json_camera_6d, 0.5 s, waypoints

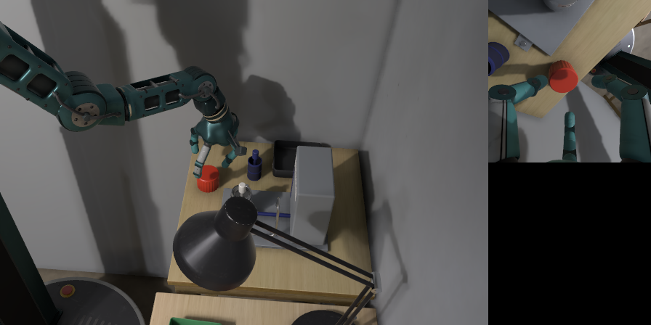R -93 -3 1292, -26 69 68, -95 -8 -29, 78, tips 0 -47 153, 41 23 153, -41 24 152. Base. Camera 1804, 3 -69 -72
{"arm": {"position": [-0.093, -0.003, 1.292], "rotation": [0.142, 0.719, -0.680, -0.955, -0.081, -0.286], "gripper": 0.078, "thumb": [0.000, -0.047, 0.153], "index": [0.041, 0.023, 0.153], "middle": [-0.041, 0.024, 0.152]}, "base": [0.000, 0.000, 0.000]}

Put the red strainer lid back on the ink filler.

{"arm": {"position": [-0.092, 0.025, 1.321], "rotation": [0.141, 0.720, -0.680, -0.955, -0.082, -0.284], "gripper": 0.069, "thumb": [0.000, -0.042, 0.152], "index": [0.036, 0.021, 0.152], "middle": [-0.036, 0.021, 0.152]}, "base": [0.000, 0.000, 0.000]}
